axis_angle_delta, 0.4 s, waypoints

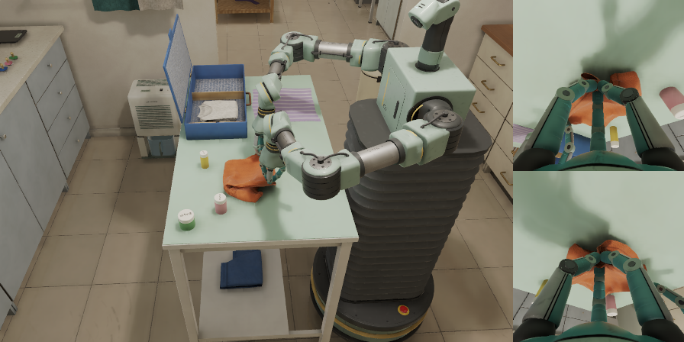R 505 -90 908, 7 11 -99, -27 96 8, 3, tips 0 -5 148, 8 7 148, -10 8 148. L 488 61 908, 7 -10 -99, 26 96 -8, 2, tips 0 6 148, 8 -6 148, -8 -6 148. Base. Camera 573 1094 1855, -3 -75 -66, -100 4 -1

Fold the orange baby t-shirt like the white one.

right position: 0.8 -0.1 1.1; rotation: -0.04 0.78 -0.62 0.8; gripper: 0.0; thumb: 0.0 1.0 -0.5; index: -1.2 -0.9 -0.7; middle: 1.1 -0.8 -0.7
left position: 1.2 0.0 1.0; rotation: -0.43 0.90 0.00 0.6; gripper: 0.0; thumb: 0.0 -1.3 -0.7; index: -1.4 0.9 -0.9; middle: 1.4 0.9 -0.8
base: 0.0 0.0 0.0
